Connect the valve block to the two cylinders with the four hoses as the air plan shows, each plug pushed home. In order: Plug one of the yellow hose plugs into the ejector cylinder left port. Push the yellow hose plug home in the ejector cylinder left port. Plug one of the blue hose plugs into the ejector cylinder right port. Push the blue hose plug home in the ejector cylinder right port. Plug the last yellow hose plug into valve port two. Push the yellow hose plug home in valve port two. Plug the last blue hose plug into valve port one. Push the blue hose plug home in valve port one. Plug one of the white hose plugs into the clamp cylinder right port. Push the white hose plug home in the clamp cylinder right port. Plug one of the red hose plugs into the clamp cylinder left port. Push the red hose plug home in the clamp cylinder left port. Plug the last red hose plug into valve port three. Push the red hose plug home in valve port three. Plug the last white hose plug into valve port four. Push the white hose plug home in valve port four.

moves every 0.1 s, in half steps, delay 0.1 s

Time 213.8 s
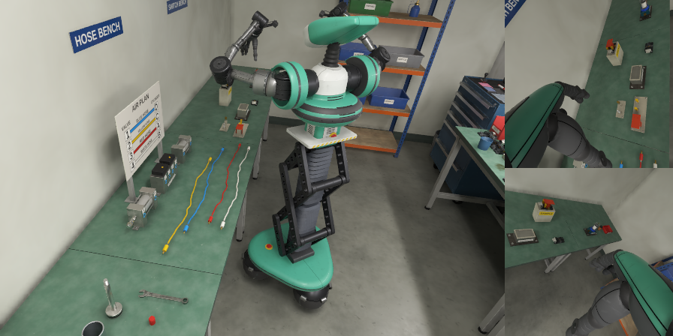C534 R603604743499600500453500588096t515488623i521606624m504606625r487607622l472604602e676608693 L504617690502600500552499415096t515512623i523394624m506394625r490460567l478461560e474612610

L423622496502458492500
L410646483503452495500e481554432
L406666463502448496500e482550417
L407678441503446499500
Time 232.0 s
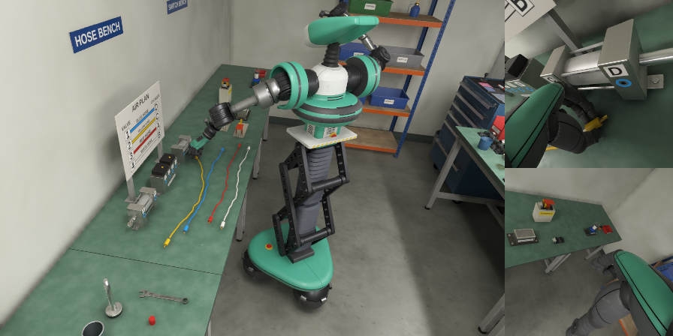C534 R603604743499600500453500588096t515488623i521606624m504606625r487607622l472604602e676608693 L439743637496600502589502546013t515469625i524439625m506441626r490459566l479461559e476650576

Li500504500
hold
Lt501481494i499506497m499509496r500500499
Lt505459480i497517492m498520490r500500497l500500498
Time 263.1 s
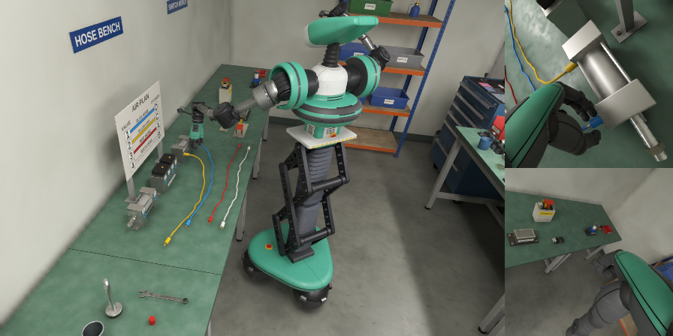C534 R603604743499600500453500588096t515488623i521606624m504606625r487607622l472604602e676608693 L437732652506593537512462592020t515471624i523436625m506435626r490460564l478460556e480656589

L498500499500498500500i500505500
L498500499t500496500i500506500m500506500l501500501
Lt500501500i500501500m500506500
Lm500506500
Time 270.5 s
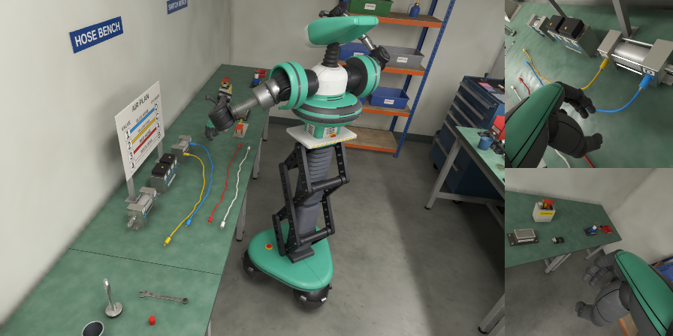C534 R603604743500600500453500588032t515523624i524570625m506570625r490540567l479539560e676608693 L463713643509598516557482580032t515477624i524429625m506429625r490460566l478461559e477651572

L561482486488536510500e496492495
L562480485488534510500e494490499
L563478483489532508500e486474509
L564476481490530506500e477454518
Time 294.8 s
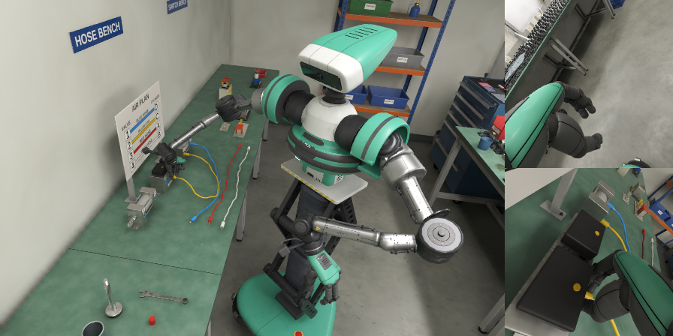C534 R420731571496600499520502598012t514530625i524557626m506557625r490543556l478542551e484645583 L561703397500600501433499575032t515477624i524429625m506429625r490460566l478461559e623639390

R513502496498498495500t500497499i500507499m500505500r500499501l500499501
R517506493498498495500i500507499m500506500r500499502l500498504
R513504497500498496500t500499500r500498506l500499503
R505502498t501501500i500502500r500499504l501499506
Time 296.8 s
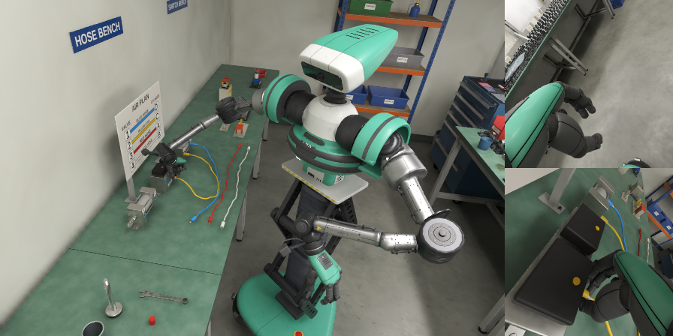C534 R422732569502600497520502598012t515531624i524562625m506555627r490540566l479539559e483646582 L562703397499600501433499575032t515477624i524429625m506429625r490460566l478461559e623639390

R474496498t510554461i495471485m496468476l501500497
R470496501m496467476r500500497
R466496501r500500497l501501497
R470498501t510550462i495470484m497469477r500500497
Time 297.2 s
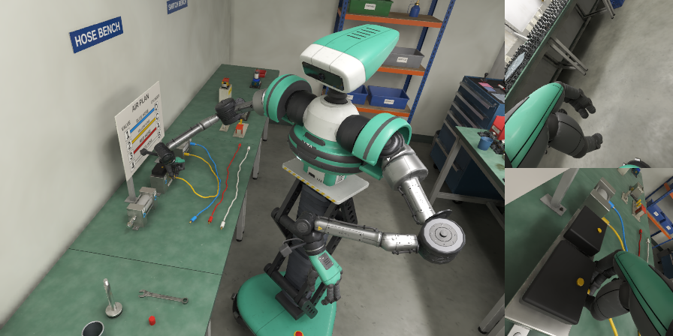C534 R420731569503600497520502598003t515538622i523560625m506553626r491540562l479539556e483647580 L562703397499600501433499575032t515477624i524429625m506429625r490460566l478461559e623639390

R467496499i495469483m497468476r500500497l500500498
R464496500t510550462i494468483m497467476r500500497l500500498
R459496501499498506500
R493506501500500500500
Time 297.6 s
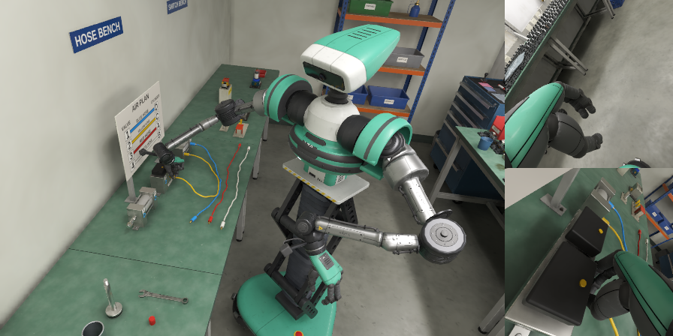C534 R420731569504600497521502598002t514539622i524560625m505553627r491540559l479540553e482648578 L562703397499600501433499575032t515477624i524429625m506429625r490460566l478461559e623639390

Rr499501498l500501499
hold
hold
Rt510550462i493467483m496470477r500502499l500501499
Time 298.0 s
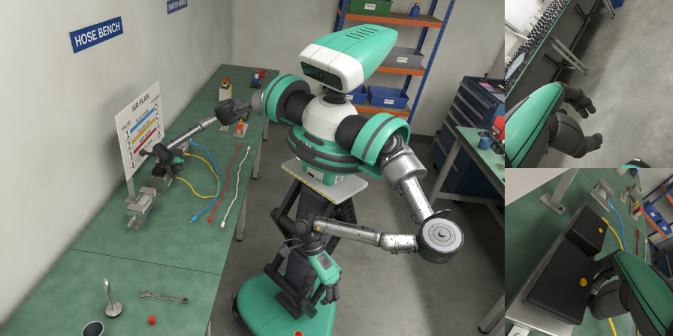C534 R421732569505600498521501598000t515539622i525560626m506549626r490541557l479541552e482648579 L561704397499600501433499575032t515477624i524429625m506429625r490460566l478461559e623639390

hold
R492506498
R502506496t510551461i493466482r500501499
R505506496
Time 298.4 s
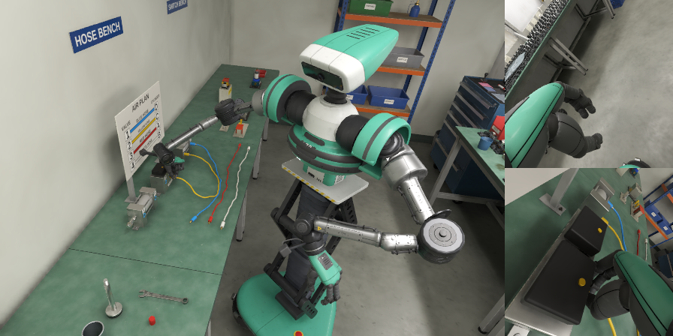C534 R421731569504600498521501598000t515539622i524560626m506549626r490542556l478542551e482648579 L562704397499600501433499575032t515477624i524429625m506429625r490460566l478461559e623639390

R504506497
hold
hold
R500500500500500500500
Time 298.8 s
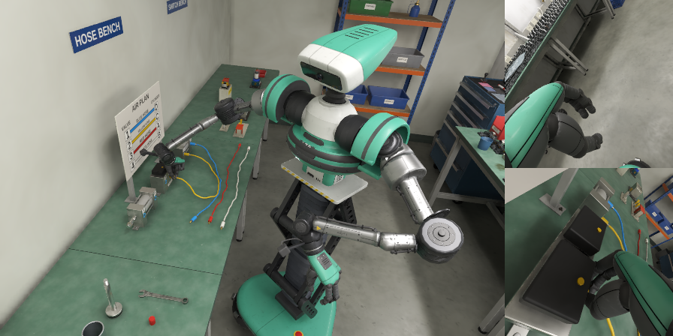C534 R421731569503600498521501598000t516539622i525560626m506548626r490543556l478542551e483647580 L561703397500600501433499575032t515477624i524429625m506429625r490460566l478461559e623639390

hold
hold
hold
R500500500
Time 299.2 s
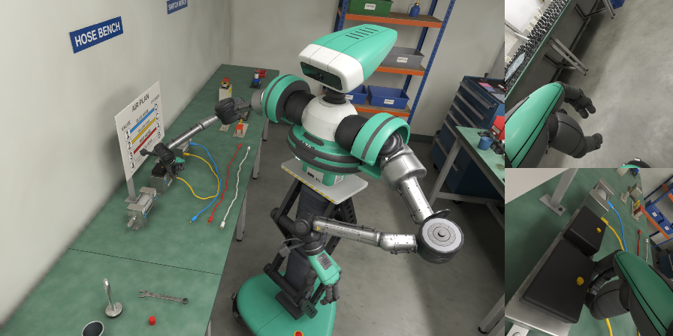C534 R421731569503600498520501598000t516539622i525560626m506545625r490543556l478542551e483647581 L561703397500600501433499575032t515477624i524429625m506429625r490460566l478461559e623639390

hold
hold
Rt507543469i493467483m496477482
Rt506539473i494470485m497479484r499500501
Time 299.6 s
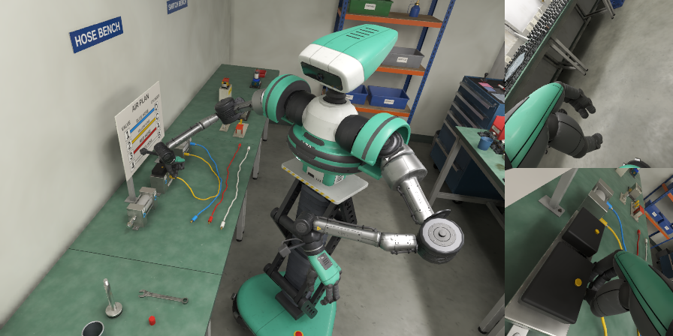C534 R421730569503600498521501598000t517545621i524559626m506544624r490543556l478542551e483647581 L561704397500600501433499575032t515477624i524429625m506429625r490460566l478461559e623639390

Rt506537476i494472486m497481485
Rt504527484i496479490m498489490r500499502l500499501
Rt500502498i498495497m500509499r501497503l501499503
Rt499482503i499508499m502524502r500499505l501498507
Rt498477503i498511499m501524501r500499504
Rt498472504i499510499m501527503r500500503
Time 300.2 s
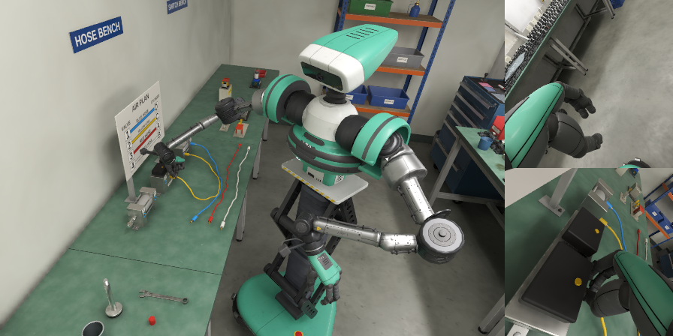C534 R421730569502600498521502598000t517545620i525562626m506549622r490540560l479540554e483647581 L561704397500600501433499575032t515477624i524429625m506429625r490460566l478461559e623639390

Rt499488501i498507499m500528504r500500502l500500502
Rt500498500i498502500m500528506r500500502l500500502
Ri500499501m499529507r500500502
R504496513m499529508r500500502
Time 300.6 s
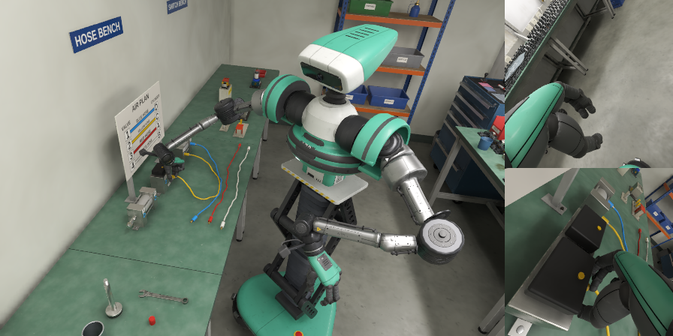C534 R420731567503600497520502598030t515521624i523573625m506560619r490540563l479539559e482647580 L561704396500600501433499574032t515477624i524429625m506429625r490460566l478461559e623639390

R504482505499500497500m499504502r500500502
R514464498i500499500m500488500
R525454490498498499500m501485499
R542452479500490500500
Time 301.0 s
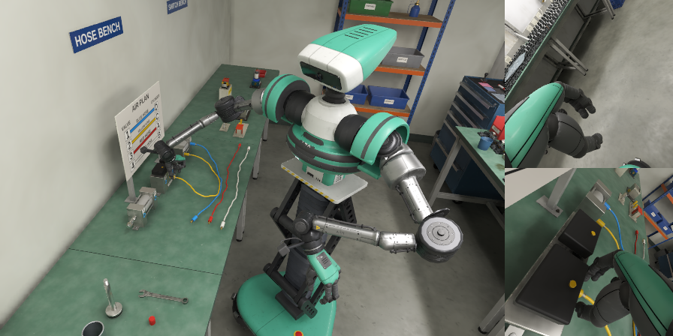C534 R422727569504600498521501598038t515523624i524571626m506580626r490540566l479539560e483645583 L561703397500600501433499575032t515477624i524429625m506429625r490460566l478461559e623639390

R558458467500478500500
R560474459499468502500
R551488454499464502500m500499500
R544496450500462500500
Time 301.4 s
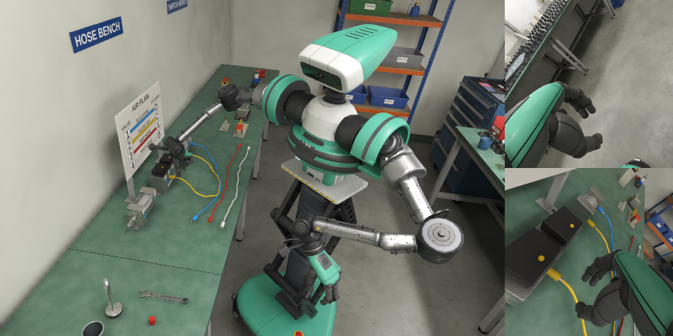C534 R433719563503600498506502600033t515523624i524570626m506571625r490540566l479539560e485634591 L561703397500600501433499575032t515477624i524429625m506429625r490460566l478461559e623639390

R535500449500462500500
R530504450499462502500
R528508449499462502500
R526508450501462503500
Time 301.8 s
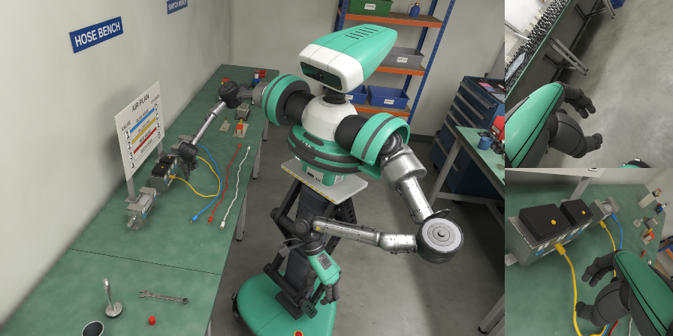C534 R441719552502600499478502598032t515523624i524570626m506570625r490540566l479539560e486633593 L561704397500600501433499575032t515477624i524429625m506429625r490460566l478461559e623639390

R523508451501462503500
R521510450499462502500
R519512449498462504500
R519514449498462504500
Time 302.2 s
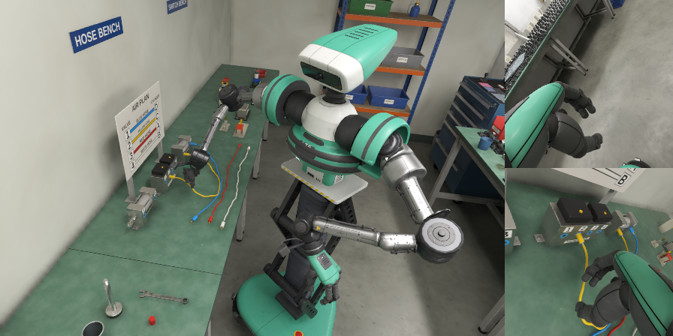C534 R446720541500600499451501587032t515523624i524570626m506570625r490540566l479539560e486637591 L561703397500600501433499575032t515477624i524429625m506429625r490460566l478461559e623639390

R518514448501462503500
R516516447501462503500
R514520446499462502500
R513522444499462502500
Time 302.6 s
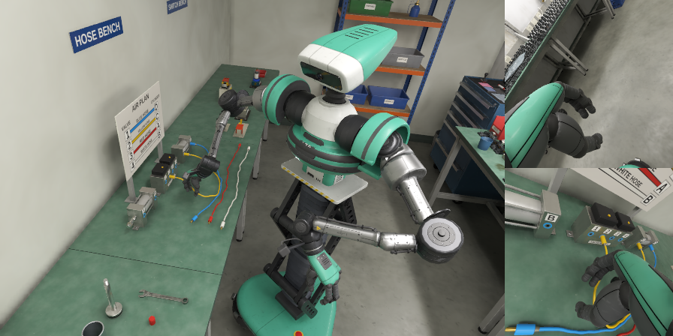C534 R450724530498600499429499570032t515523624i524570626m506570625r490540566l479539560e487642589 L561703397500600501433499575032t515477624i524429625m506429625r490460566l478461559e623639390

R512526441498464504500
R511532443498466504500e499532475
R510538445499470502500e500532473
R508542459499482502500
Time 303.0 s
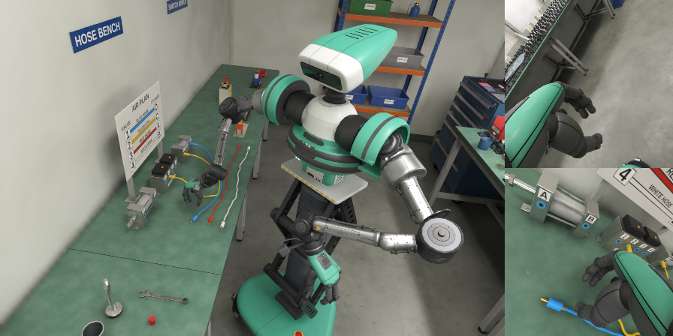C534 R452729518497600498413498549032t515523624i524570626m506570625r490540566l479539560e487649585 L561703397500600501433499575032t515477624i524429625m506429625r490460566l478461559e623639390

R505540473
R502528487500498500500
hold
hold
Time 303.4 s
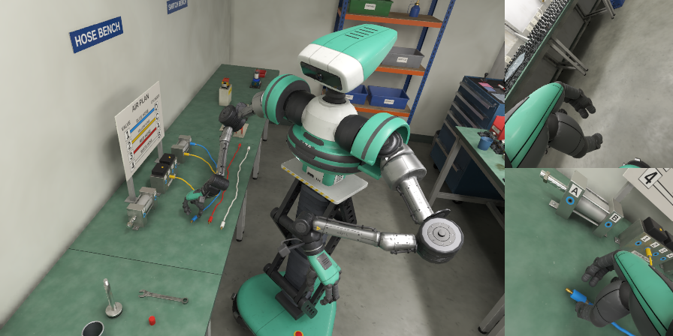C534 R453737511496600498409498541032t515523624i524570626m506570625r490540566l479539560e488655580 L561704397500600501433499575032t515477624i524429625m506429625r490460566l478461559e623639390

hold
hold
R503506504499504502500t500501501i500497500m500497500
R504514505499508502500t500504501i500494500m500495500
R504520505500508500500t500505500i500494500m500495500
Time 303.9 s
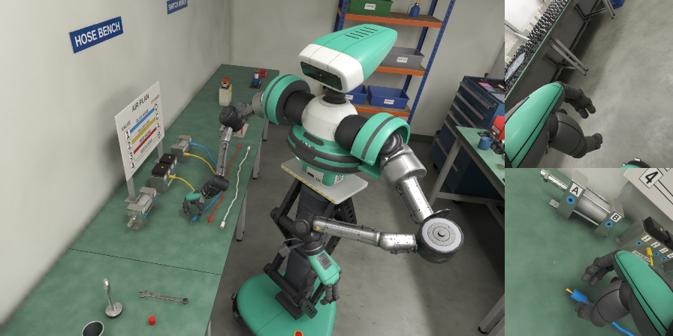C534 R454738511496600497409497542032t515523624i524570626m506570625r490540566l479539560e489656580 L561703397500600501433499575032t515477624i524429625m506429625r490460566l478461559e623639390

R501522503500506500500t500506500i500494500m500495500
R502520501t500506500i500494500m500495500
R500514500t500505500i500494500m500494500
R500506500t500506500i500494500m500494500
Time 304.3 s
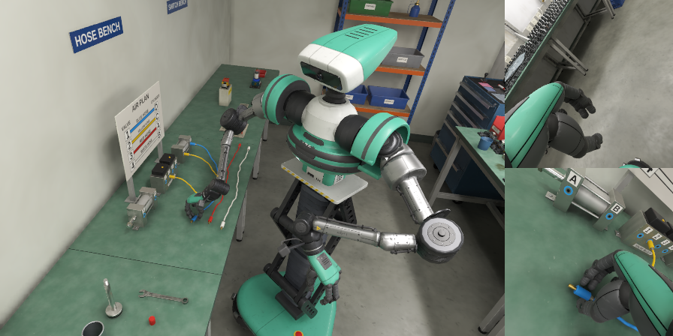C534 R454742512496600497411497546018t515529625i524562626m506563626r490540566l479539560e490658579 L561703397500600501433499575032t515477624i524429625m506429625r490460566l478461559e623639390

R500504500t500506500i500493500m500494500
Rt500502499i500498499m500499499
Rt503525490i497488495m499489494r500500499l500500498
Rt507545474i495478488m498479487r500500497
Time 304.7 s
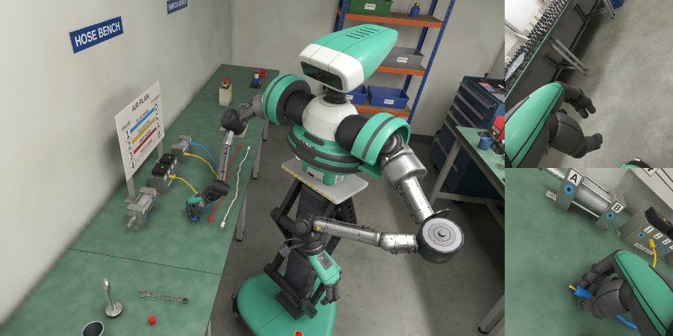C534 R454742512496600497411497546011t515531625i524557626m507558626r490540566l479539560e490659578 L561703397500600501433499575032t515477624i524429625m506429625r490460566l478461559e623639390

Rt511556458i494471483m498473482l501500497
Rt510554459r500500497
Rt510554460i494470482m497472482r500500497l501501497
Ri494469482r500500497
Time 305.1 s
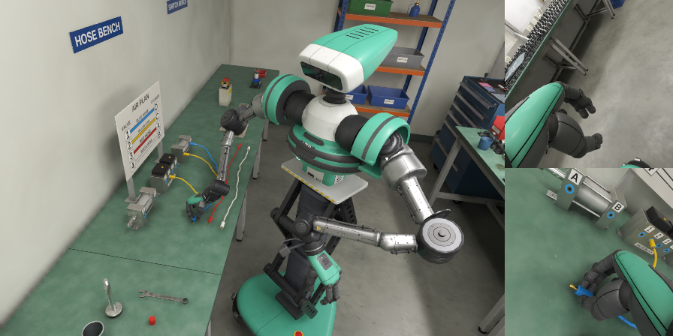C534 R454743512496600497411498546007t514535624i523557625m506557625r490540563l479539557e490659578 L561704397500600501433499575032t515477624i524429625m506429625r490460566l478461559e623639390

Rr500500497l500500498
R499502502r500500497l500500498
R499498502
R496490503r500501498l500501498
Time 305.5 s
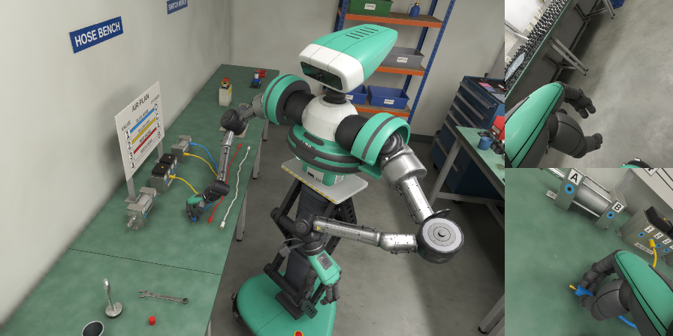C534 R454743512496600497411497546007t514535624i524556625m507557625r490540559l479540554e490659578 L561703397500600501433499575032t515477624i524429625m506429625r490460566l478461559e623639390

R494476504500506500500
R489464508498512499500
R485458517498522499500t511553460m497472481r499501499l500501499
R484458528499530497500
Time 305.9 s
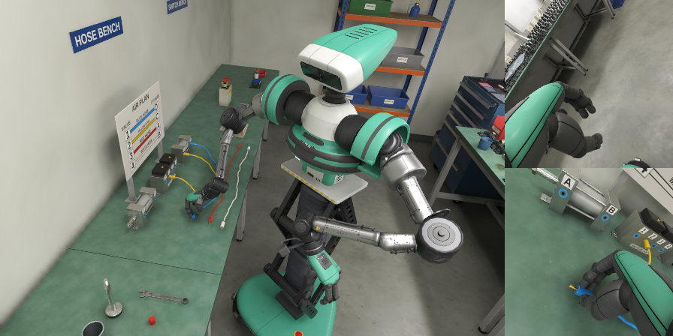C534 R453738513496600497413498549007t514535624i524556625m507557625r490541557l479541552e489657580 L561703397500600501433499575032t515477624i524429625m506429625r490460566l478461559e623639390

R484466535500534496500
R485472537498534495500r500501499
R487478538497536496500e493482510
R488484541499536497500
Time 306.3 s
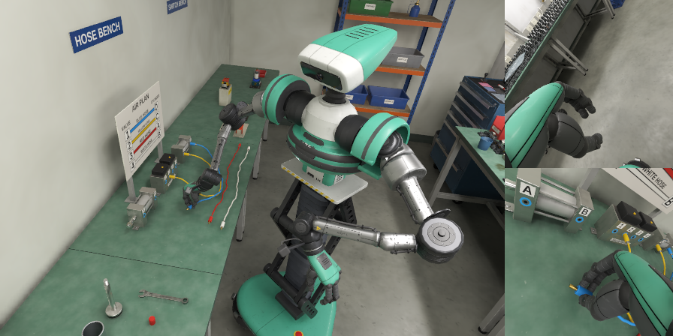C534 R450731520498600497427501568007t514535624i524556625m507558625r490542557l478542551e488654582 L561703397500600501433499575032t515477624i524429625m506429625r490460566l478461559e623639390

R488488541499534497500
R490490542500534496500
R491492545500536496500
R489494548499536497500
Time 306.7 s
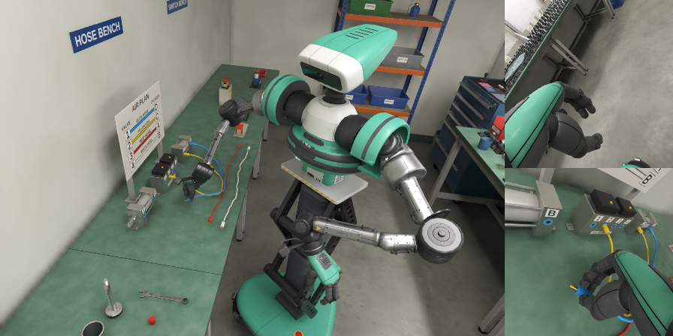C534 R447728528499600496447503585007t514535624i524556625m507558625r490542556l478542551e488650584 L561703397500600501433499575032t515477624i524429625m506429625r490460566l478461559e623639390

R490496551499532497500
R490498549499528497500
R491500547499518497500
R492502541501508498500
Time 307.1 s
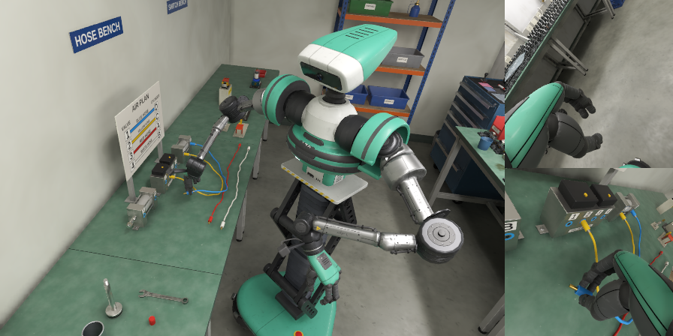C534 R445727539501600495469505595007t515535624i524556625m507558625r490542556l478542551e488647587 L561703397500600501433499575032t515477624i524429625m506429625r490460566l478461559e623639390

R496500525
hold
hold
R500500500
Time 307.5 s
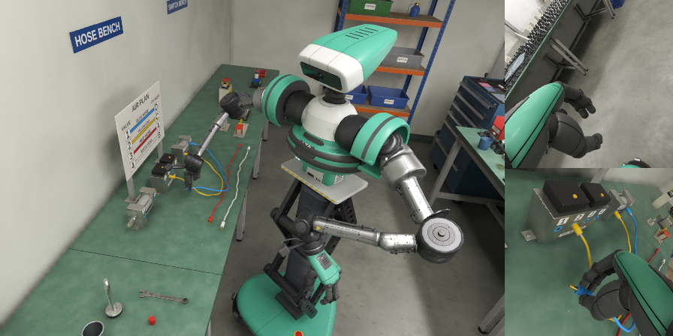C534 R444728544501600495473505596007t515535624i524556625m507558625r490542556l478542551e488644590 L561703397500600501433499575032t515477624i524429625m506429625r490460566l478461559e623639390

hold
hold
R493502514497510501500
R484506528497520501500
R474506534499526502500
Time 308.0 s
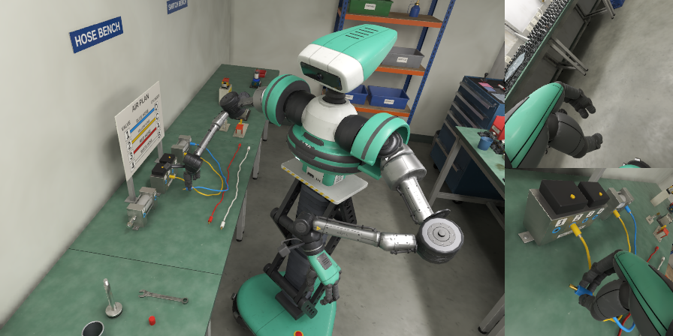C534 R443728546501600495478505597007t515535624i524556625m507558625r490542556l478542551e488644590 L561703397500600501433499575032t515477624i524429625m506429625r490460566l478461559e623639390

R470506532499528502500
R469506529497530501500
R467506526497532501500
R461506523499532502500
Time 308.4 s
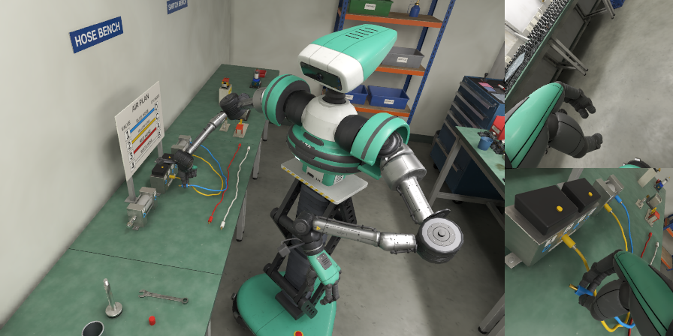C534 R436730553499600493499507600007t515535624i524556625m507558625r490542556l478542551e488645589 L561703397500600501433499575032t515477624i524429625m506429625r490460566l478461559e623639390

R458504521498530504500
R454504519499522502500
R453504516499514502500
R464502509
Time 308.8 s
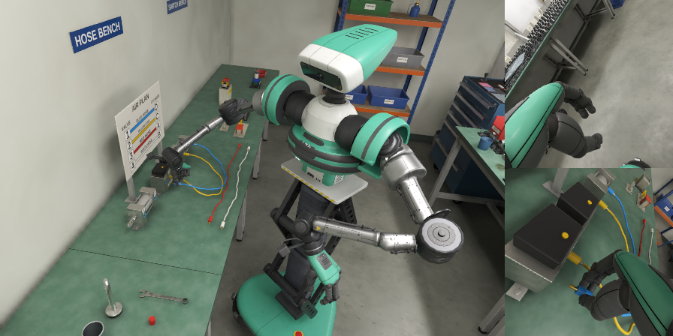C534 R427731557497600493518508598007t515535624i524556625m507558625r490542556l478542551e487649584 L561703397500600501433499575032t515477624i524429625m506429625r490460566l478461559e623639390

R479500505
R492500503
hold
hold
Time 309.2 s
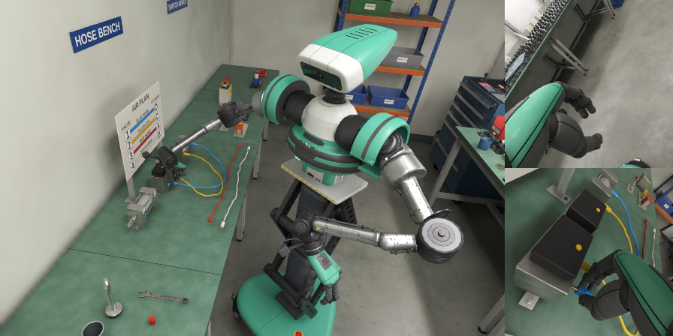C534 R423732558496600493519508598007t514535624i524556625m507558625r490542556l478542551e485651581 L561703397500600501433499575032t515477624i524429625m506429625r490460566l478461559e623639390

R496498500500502500500
R488496501501504498500
R488496501
R491498500502502501500
R493500501
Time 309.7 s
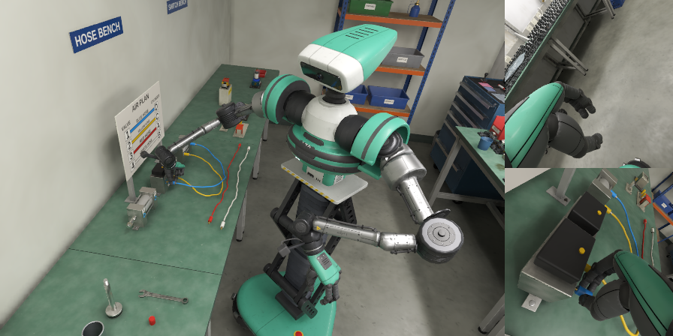C534 R421731558497600493521507597007t514535624i524556625m507558625r490542556l478542551e485652579 L561703397500600501433499575032t515477624i524429625m506429625r490460566l478461559e623639390

R495500502
hold
R497498501
hold
hold
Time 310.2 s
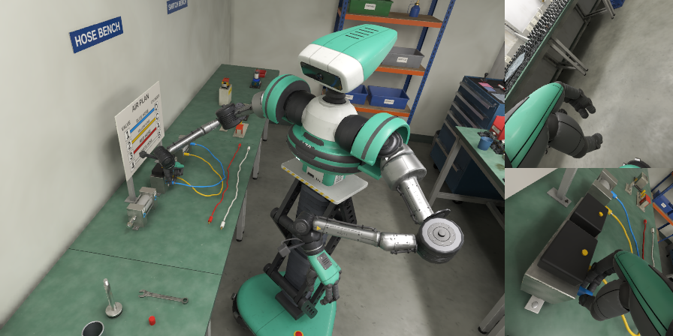C534 R420731559496600494522507597007t514535624i524556625m507558625r490542556l478542551e484652578 L561703397500600501433499575032t515477624i524429625m506429625r490460566l478461559e623639390

R494498499
R491498500
R488498501
R486498502t511552461m498471480r500501500
R486498502
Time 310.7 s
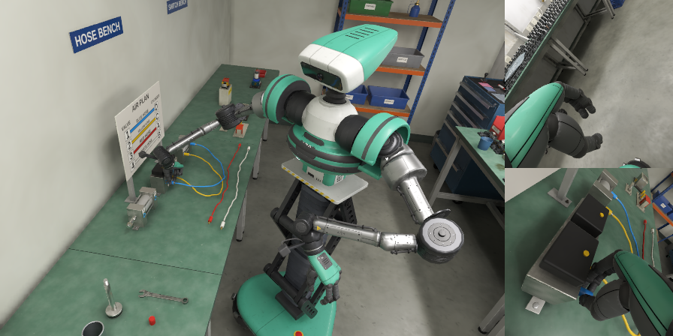C534 R419731559496600494522507597007t514535624i524556625m506558625r490542556l478542551e484652577 L561703397500600501433499575032t515477624i524429625m506429625r490460566l478461559e623639390

R484498501
hold
hold
R496498500500500500500t509544474i495476487m499477486
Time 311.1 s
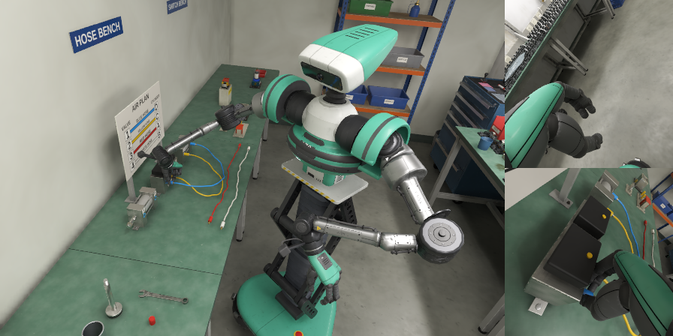C534 R418731559497600494522507597007t513535623i523556625m506558625r490543556l478542551e483653576 L561703397500600501433499575032t515477624i524429625m506429625r490460566l478461559e623639390

R499500502t503517495i498491497m500491497
R500500500t500499500i500501500m500501500
hold
R503498499t500499499i500502500m500502499
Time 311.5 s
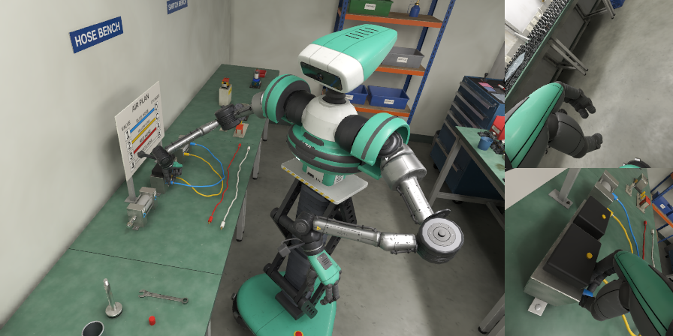C534 R418731559497600494522506597010t513533624i523557626m506559626r490543556l478542551e484652577 L561703397500600501433499575032t515477624i524429625m506429625r490460566l478461559e623639390

R505500498498498499500t500499499i500502499m500502499
R513504497499496497500t500495500i500505500m500505500r500499501l500499501
R519506498499496497500t501496500i500506499m500505500r500500503l500498504e501492512
R513504500499498497500t502498501i500504500m500503500r500498506l500499503
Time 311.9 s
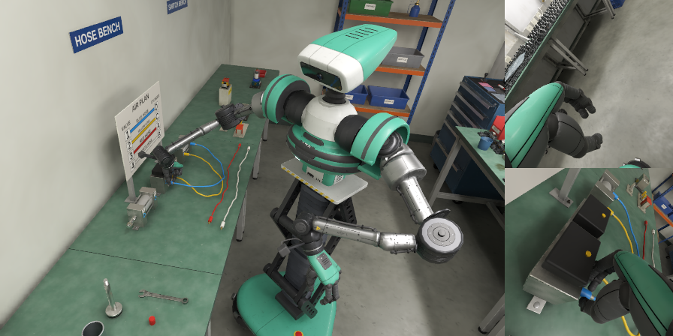C534 R420732559498600493520507598015t513531623i524561625m506562625r490543556l478541552e484652578 L561703397500600501433499575032t515477624i524429625m506429625r490460566l478461559e623639390

Rr500499503l501498503
Rm500499500r500497504l501499504
Rr500498503l501499504
Rt500503500i500498500m500498500r500499505l500500504
